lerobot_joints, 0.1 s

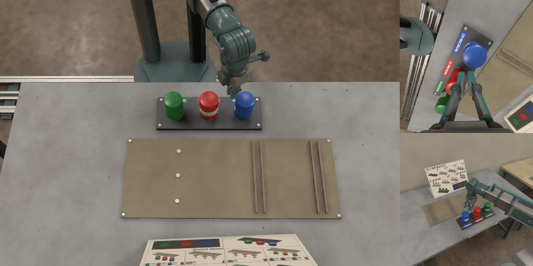R joints -25 94 53 53 0 -94 -95, 560 243 142, 0 1 -100, 87 50 0, 6. Torso joints 697. Base. Camera 1167 167 1167, -42 -2 -91, 0 100 -2
{"j1.pos": -25.4, "j2.pos": 93.9, "j3.pos": 53.2, "j4.pos": 52.8, "j5.pos": 0.3, "j6.pos": -93.7, "j7.pos": -94.7, "grip.pos": 7, "t1.pos": 697.5, "forward.pos": 0.0, "left.pos": 0.0, "turn_left.pos": 0.0}

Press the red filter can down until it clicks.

{"j1.pos": -24.8, "j2.pos": 93.9, "j3.pos": 51.9, "j4.pos": 51.5, "j5.pos": 0.1, "j6.pos": -93.7, "j7.pos": -95.2, "grip.pos": 17, "t1.pos": 697.6, "forward.pos": 0.0, "left.pos": 0.0, "turn_left.pos": 0.0}
